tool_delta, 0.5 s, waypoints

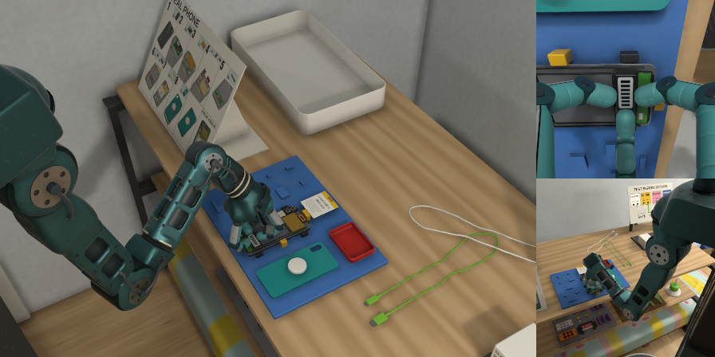R -88 1017 842, 0 100 0, -100 0 4, 18, tips 0 -18 137, 16 9 138, -13 7 136. Base. Camera 1041, -4 70 71, 100 5 0

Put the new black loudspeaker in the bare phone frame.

R500500500500500500509t500497500i503502500m495503500 B500500500
